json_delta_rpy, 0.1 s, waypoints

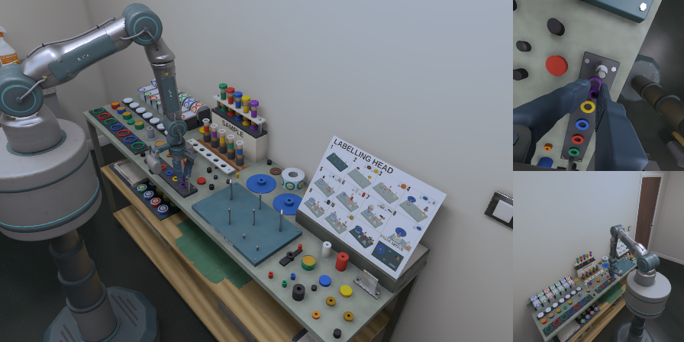R 459 -135 920, 0 0 -100, -100 5 0, 15. Base. Camera -215 -1227 1902, 57 56 -60, 71 -70 2

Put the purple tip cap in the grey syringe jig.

{"arm": {"position": {"x": 0.2, "y": 1.3, "z": -0.9}, "grip": 0.14}}
